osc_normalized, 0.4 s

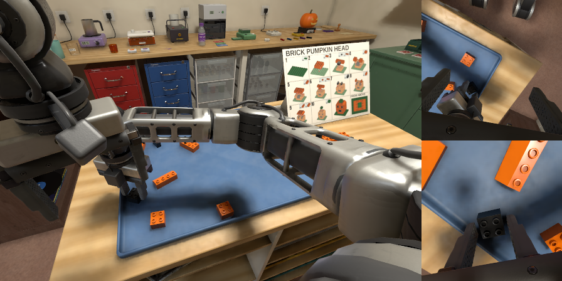R 473 -49 812, 0 1 -100, -74 -67 -1, 41. L 342 -9 997, 0 0 -100, 0 100 0, 110. Base. Camera 112 -47 1223, 65 -43 -62, -55 -84 0

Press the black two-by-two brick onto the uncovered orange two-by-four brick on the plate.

[0.001, 0.003, -0.029, 0.000, 0.000, 0.000, 0.25, 0.000, 0.000, 0.000, 0.000, 0.000, 0.000, -1.00, 0.000, 0.000, 0.000]
